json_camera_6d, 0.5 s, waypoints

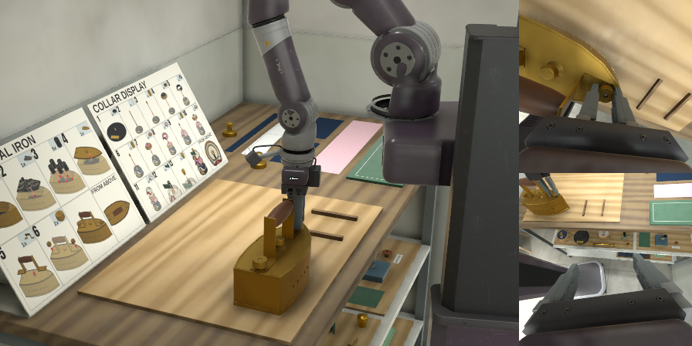R 566 -108 1759, -68 64 35, 14 -36 92, 94. L 74 93 1663, 0 93 37, 17 -37 91, 26. Base. Camera 818, 1 -93 -37
{"right": {"position": [0.566, -0.108, 1.759], "rotation": [-0.720, -0.676, -0.158, 0.138, -0.363, 0.922], "gripper": 0.094}, "left": {"position": [0.074, 0.093, 1.663], "rotation": [-0.986, -0.064, 0.154, 0.167, -0.368, 0.915], "gripper": 0.026}, "base": [0.000, 0.000, 0.000]}

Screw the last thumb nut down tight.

{"right": {"position": [0.566, -0.108, 1.759], "rotation": [-0.719, -0.676, -0.159, 0.138, -0.363, 0.921], "gripper": 0.094}, "left": {"position": [0.073, 0.093, 1.663], "rotation": [-0.933, 0.136, -0.335, -0.361, -0.350, 0.864], "gripper": 0.041}, "base": [0.000, 0.000, 0.000]}
